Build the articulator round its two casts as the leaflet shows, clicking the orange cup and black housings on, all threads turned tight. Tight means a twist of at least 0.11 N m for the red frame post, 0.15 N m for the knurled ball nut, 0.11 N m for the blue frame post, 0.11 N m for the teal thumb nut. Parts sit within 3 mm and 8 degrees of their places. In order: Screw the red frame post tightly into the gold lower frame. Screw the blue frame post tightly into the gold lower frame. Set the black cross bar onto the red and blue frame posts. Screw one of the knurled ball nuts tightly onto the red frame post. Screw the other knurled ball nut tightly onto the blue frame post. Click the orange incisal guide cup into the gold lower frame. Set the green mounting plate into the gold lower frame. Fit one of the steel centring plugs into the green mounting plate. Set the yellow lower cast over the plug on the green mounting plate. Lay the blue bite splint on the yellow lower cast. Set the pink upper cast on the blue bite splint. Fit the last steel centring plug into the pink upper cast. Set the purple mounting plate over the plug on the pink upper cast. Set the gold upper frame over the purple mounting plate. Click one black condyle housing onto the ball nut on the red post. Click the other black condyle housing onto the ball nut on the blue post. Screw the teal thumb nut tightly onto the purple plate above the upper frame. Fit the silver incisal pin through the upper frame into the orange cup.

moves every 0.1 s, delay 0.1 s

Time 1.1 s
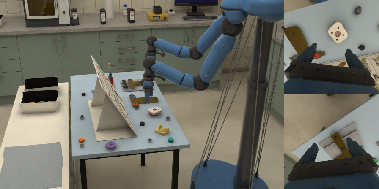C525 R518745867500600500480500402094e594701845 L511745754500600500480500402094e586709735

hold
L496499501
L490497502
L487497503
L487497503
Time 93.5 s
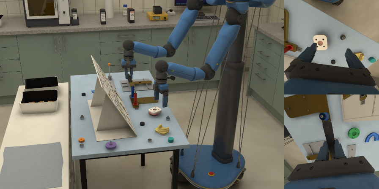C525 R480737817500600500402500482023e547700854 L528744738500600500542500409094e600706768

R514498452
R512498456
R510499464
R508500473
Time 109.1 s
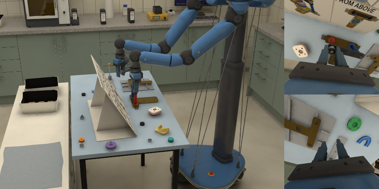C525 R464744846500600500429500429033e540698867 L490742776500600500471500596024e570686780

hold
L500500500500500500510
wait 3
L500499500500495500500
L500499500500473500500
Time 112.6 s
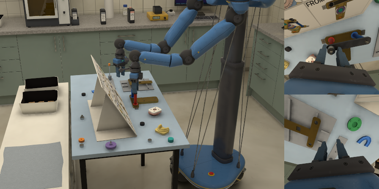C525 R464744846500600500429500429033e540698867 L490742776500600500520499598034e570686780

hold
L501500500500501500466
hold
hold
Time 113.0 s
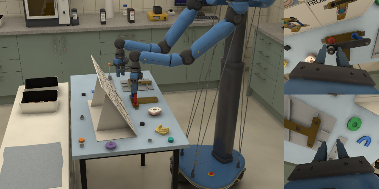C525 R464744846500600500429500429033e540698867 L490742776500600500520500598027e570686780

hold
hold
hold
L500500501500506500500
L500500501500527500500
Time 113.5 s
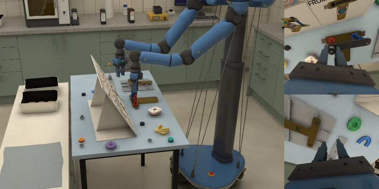C525 R464744846500600500429500429033e540698867 L490742776500600500521500598024e570686780

L500500501500548500500
L500500501500556500500
L500500501500558500500
L500500501500558500500
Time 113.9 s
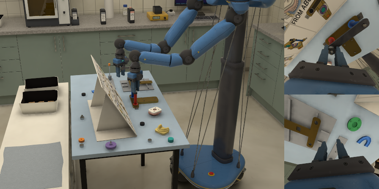C525 R464744846500600500429500429033e540698867 L490742776500600500580500560024e570686780

L500500501500557500500
L500500501500558500500
L500500501500558500500
L500500501500558500500
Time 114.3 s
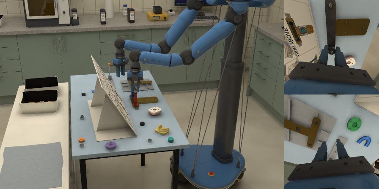C525 R464744846500600500429500429033e540698867 L490742776500600500597500475024e570686780

L500500501500558500500
L500500501500558500500
L500500501500558500500
L500500501500558499500
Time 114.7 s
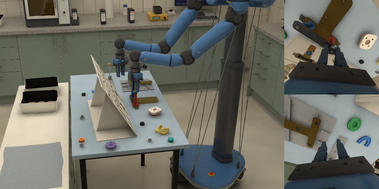C525 R464744846500600500429500429033e540698867 L490742776500600500541500409024e570687780

L500500501500557499500
L500500501500557500500
L500500501500558500500
L500500501500558500500
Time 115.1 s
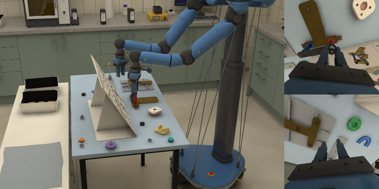C525 R464744846500600500429500429033e540698867 L490742776500600500455500410024e570687780

L500500501500558500500
L500500501500558499500
L500500501500558499500
L500500501500558500500
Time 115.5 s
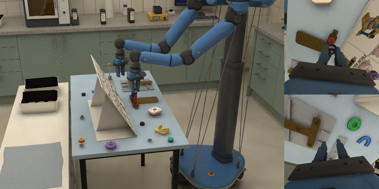C525 R464744846500600500429500429033e540698867 L490742776500600500402500479024e570686780

L500500501500558500500
L500500501500558499500
L500500501500558499500
L501500501500558500500
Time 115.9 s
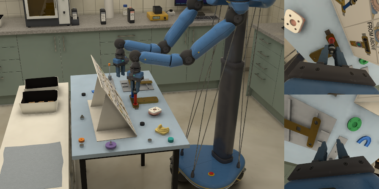C525 R464744846500600500429500429033e540698867 L490742776500600500416500554024e570686780

L501500501500552500500
L500500501500530499500
L500500501500510499500
hold
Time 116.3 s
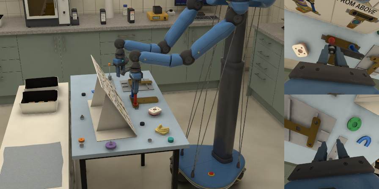C525 R464744846500600500429500429033e540698867 L490742776500600500472500596024e570686780

hold
L501500501500499500510
hold
hold
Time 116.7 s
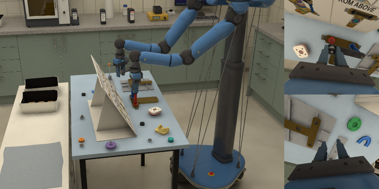C525 R464744846500600500429500429033e540698867 L490742776500600500472500596024e570686780

hold
L500499500500495500500
L500499500500475500500
L500500500500455500500
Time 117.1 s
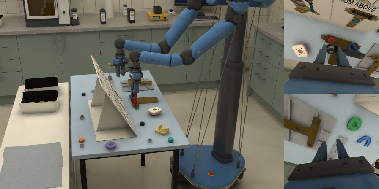C525 R464744847500600500429500429033e540698867 L490742777500600500464500593034e570686780

L500500500500447500500
L500499500500446500500
L500499500500446500500
L500500500500447500500
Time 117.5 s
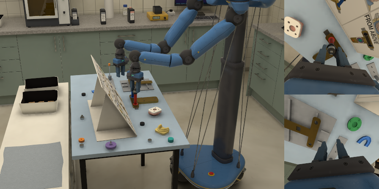C525 R464744846500600500429500429033e540698867 L490742776500600500408500539034e570686780

L501500500499447500500
L501500500499446500500
L500500500500446500500
L500500500500447500500
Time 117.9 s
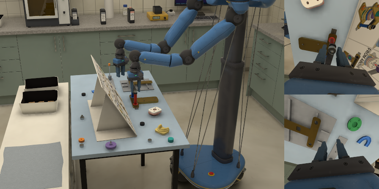C525 R464744846500600500429500429033e540698867 L490742776500600500409500458034e570686780

L500499500500447501500
L501499500500446501500
L501500500500446500500
L500500500500446500500
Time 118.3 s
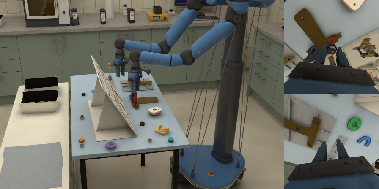C525 R464744846500600500429500429033e540698867 L491742776500600500469500405034e570687780

L500499500500446500500
L500499500500447500500
L500499500500447500500
L500500500500446500500
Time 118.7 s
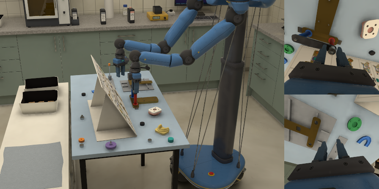C525 R464744846500600500429500429033e540698867 L490742776500600500549500413034e570686780

L500500500500446500500
L500500500500447501500
L501500500500447501500
L501500500500446500500
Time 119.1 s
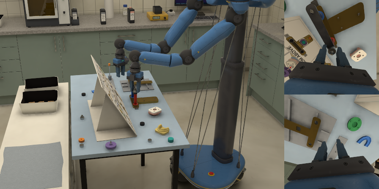C525 R464744846500600500429500429033e540698867 L490742776500600500595500468034e570686780

L500499500500446500500
L500499500500446500500
L500500500500446500500
L500500500500447500500
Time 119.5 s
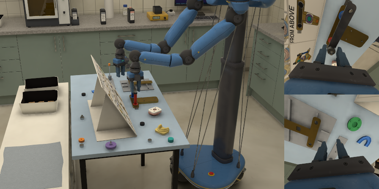C525 R464744846500600500429500429033e540698867 L490742776500600500582500557034e570686780

L501500500500447500500
L501499500500451500500
L500499500500471500500
L500500500
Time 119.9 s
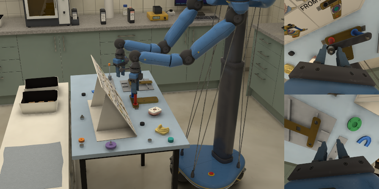C525 R464744846500600500429500429033e540698867 L490742776500600500522500598034e570686780

hold
hold
L500499500499500500466
hold
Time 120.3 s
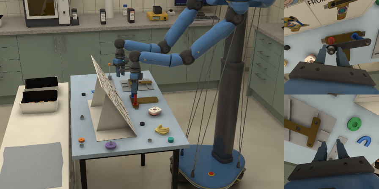C525 R464744846500600500429500429033e540698867 L490742776500600500519500598034e570686780

hold
hold
hold
L501500501
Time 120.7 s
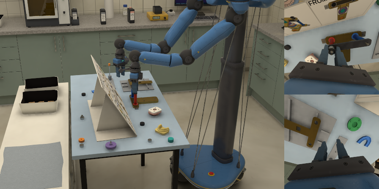C525 R464744846500600500429500429033e540698867 L490742776500600500519500598024e570686780

L501500501501506500500
L501500501501527500500
L501500501500548500500
L501500501500556500500
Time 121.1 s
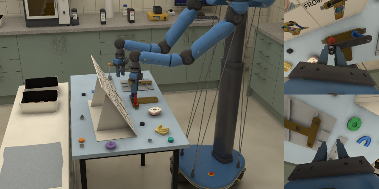C525 R464744846500600500429500429033e540698867 L490742776500600500546500589024e570686780

L501500501501558500500
L501500501501558499500
L500500501500558499500
L501500501500558500500
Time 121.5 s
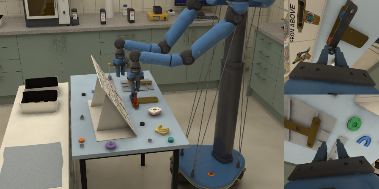C525 R464744846500600500429500429033e540698867 L490742776500600500598500520024e570686780

L501500501500558500500
L500500501500558499500
L500500501500557499500
L500500501500558499500
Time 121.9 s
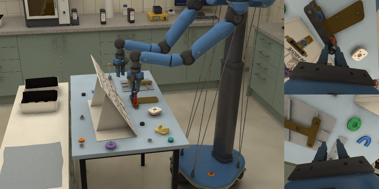C525 R464744846500600500429500429033e540698867 L490742776499600500577500436024e571687780

L500500501500558499500
L500500501500558499500
L500500501500558500500
L500500501500558500500
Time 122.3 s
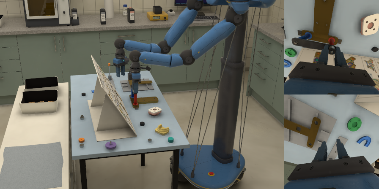C525 R464744846500600500429500429033e540698867 L491742776500600500510500400024e570686780

L500500501500558500500
L500500501500558500500
L500500501500558500500
L500500501500558500500
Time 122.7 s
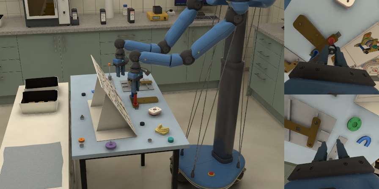C525 R464744846500600500429500429033e540698867 L491742776500600500421500438024e570686780

L500500502500558500500
L500500502500557500500
L500500502500558500500
L500500502500558500500
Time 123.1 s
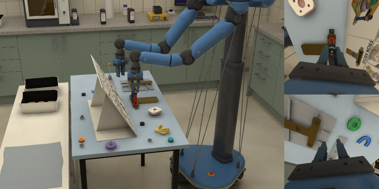C525 R464744846500600500429500429033e540698867 L490742776500600500402500522024e570686780

L501500502500558500500
L501500501500558500500
L501500501500552499500
L501500501500531499500
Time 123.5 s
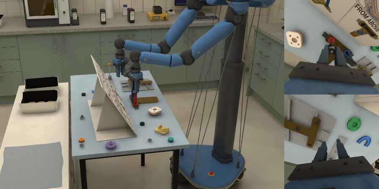C525 R464744846500600500429500429033e540698867 L490742776500600500455500589024e570687780

hold
hold
L501500501500500500510
hold
hold
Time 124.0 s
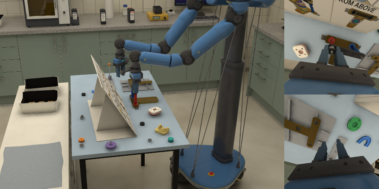C525 R464744846500600500429500429033e540698867 L490742776500600500472500596024e570687780

hold
L500500501500499500500
L500500500500485500500
L500499500500463500500
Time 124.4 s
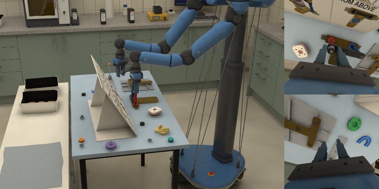C525 R464744847500600500429500429033e540698867 L490743777500600500469500595034e570687780

L500499500500450500500
L500500500500447500500
L500500500500446500500
L500499500500446500500
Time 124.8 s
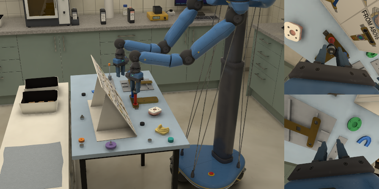C525 R464744846500600500429500429033e540698867 L490743776500600500418500557034e570686780

L501499500500447500500
L501500500500446500500
L500500500500446500500
L500500500500446500500
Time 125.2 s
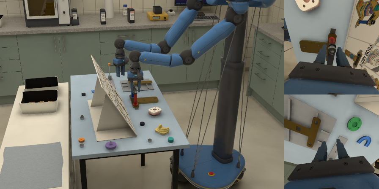C525 R464744847500600500429500429033e540698867 L491742776500600500403500477034e570687780

L500500500500447500500
L500500500500447500500
L500499500500446500500
L501499500500446500500
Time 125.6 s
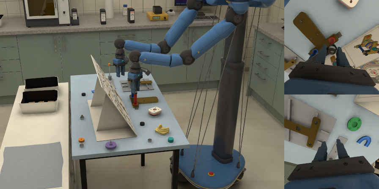C525 R464744846500600500429500429033e540698867 L490743776500600500460500408034e570686780

L501500500500446500500
L500500500500447500500
L500499500500447500500
L500499500500446500500
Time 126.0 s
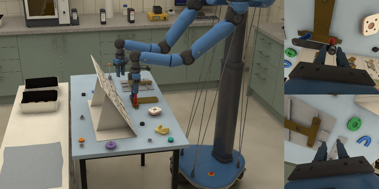C525 R464744846500600500429500429033e540698867 L490742776500600500540500408034e570686780

L501500500500446500500
L500500500500447500500
L500500500500447500500
L500499500500446500500
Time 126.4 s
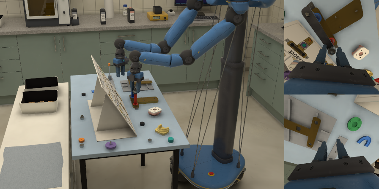C525 R464744847500600500429500429033e540698867 L490742776500600500595500468034e570686780

L501500500500446500500
L501500500500446500500
L500500500499446500500
L500499500499447500500
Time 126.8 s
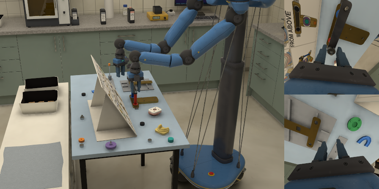C525 R464744846500600500429500429033e540698867 L491743776500600500587500548034e570686780

L500499500500447501500
L500500500500447501500
L501500500500461500500
L501499500500483500500
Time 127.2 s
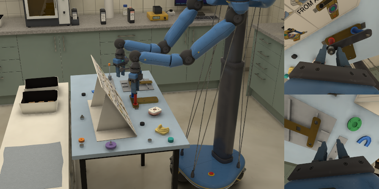C525 R464744847500600500429500429033e540698867 L490743776500600500527500596034e570686780

L500500500500496500500
hold
L500499500500500500466
hold
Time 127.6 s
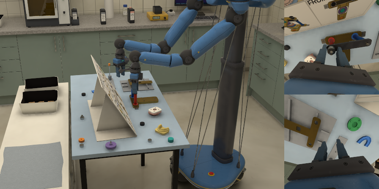C525 R464744846500600500429500429033e540698867 L490743776500600500519500598034e570686780

hold
hold
hold
hold
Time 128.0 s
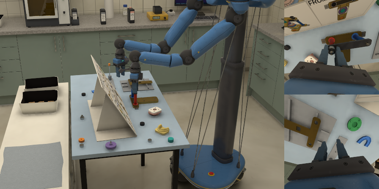C525 R464744846500600500429500429033e540698867 L490742776500600500519500598024e570686780

L500500501500501500500
L500500501500516500500
L501500501500539500500
L501500501500553500500
L500500501500557500500
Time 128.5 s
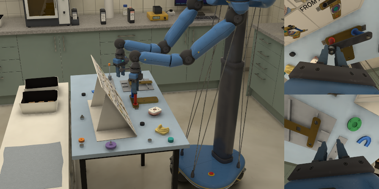C525 R464744846500600500429500429033e540698867 L490742776500600500555500583024e570687780

L500500501500558500500
L500500501500558500500
L500500501500558500500
L500500501500558500500
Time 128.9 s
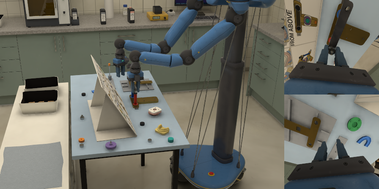C525 R464744846500600500429500429033e540698867 L490742776500600500598500520024e570687780

L500500501500558500500
L500500501500558500500
L500500501500558499500
L500500501500558499500
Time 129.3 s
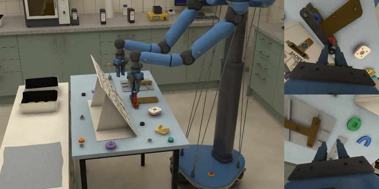C525 R464744846500600500429500429033e540698867 L490742776499600500577500436024e570687780

L500500501500558500500
L500500501500558500500
L500500501500558500500
L500499501500558500500
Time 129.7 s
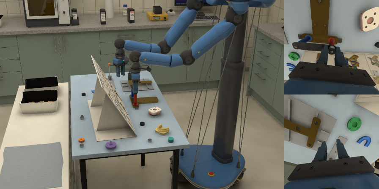C525 R464744846500600500429500429033e540698867 L490743776500600500498500400024e570687780

L500499501500558500500
L500499501500557500500
L500499501500557500500
L500499501500558500500
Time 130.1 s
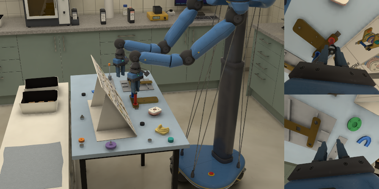C525 R464744846500600500429500429033e540698867 L490743776500600500415500447024e570687780

L500499501500558500500
L500499501500558500500
L500499501500558500500
L500499501500558500500
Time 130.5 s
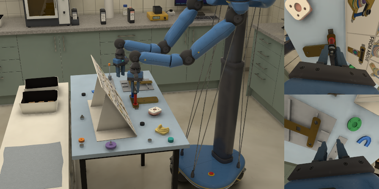C525 R464744846500600500429500429033e540698867 L490743776500600500406500533024e570686780

L500499501500558500500
L500499501500558500500
L501499501500542500500
L501499501500518500500
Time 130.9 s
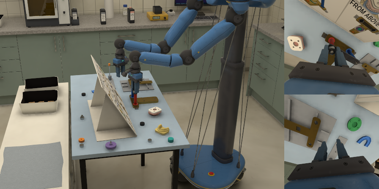C525 R464744846500600500429500429033e540698867 L490743776500600500456500590024e570686780

hold
hold
L500499501500500500510
hold
